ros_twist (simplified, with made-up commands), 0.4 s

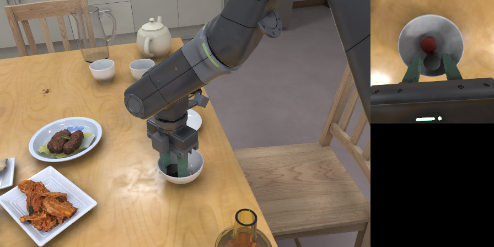R 329 -463 47, 2 -1 -100, -46 89 -2, 41. Camera 463 86 579, -24 -77 -59, -94 33 -5

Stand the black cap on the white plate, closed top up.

twist: {linear: {x: 0.000, y: 0.000, z: 0.000}, angular: {x: 0.00, y: 0.00, z: 0.00}}
gripper: {position: 0.029}
